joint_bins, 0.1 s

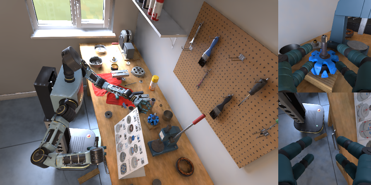R joints 121 112 -102 113 118 -110 7, 283 -414 187, -6 50 -86, 99 11 0, 42, tips 19 -29 131, 19 29 131, -19 29 131, -19 -29 131. L joints 32 11 -35 88 -154 25 -88, 660 -21 144, 81 -58 -12, -58 -81 1, 42, tips 19 29 131, 19 -29 131, -19 -29 131, -19 29 131. Torso joints 730. Base. Camera 328 -887 1281, 17 67 -72, 98 -5 19

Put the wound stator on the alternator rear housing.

128 128 128 128 128 128 128 97 128 128 128 128 128 128 128 128 128 128 128 128 141 126 118 109 142 118 122 96 128 128 128 128 128 128 128 128 128 128 128 128 128 128 128 128
